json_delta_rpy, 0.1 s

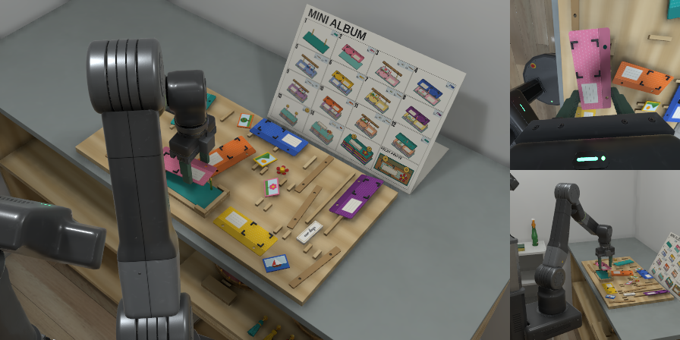R 485 121 96, 0 0 -100, 99 -15 0, 59. Camera -380 -340 1145, 63 24 -74, 35 -94 0

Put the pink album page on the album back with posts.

{"arm": {"position": {"x": -3.3, "y": -2.9, "z": 0.3}, "rotation": {"roll": 0.0, "pitch": 0.0, "yaw": -2.2}, "grip": 0.47}}
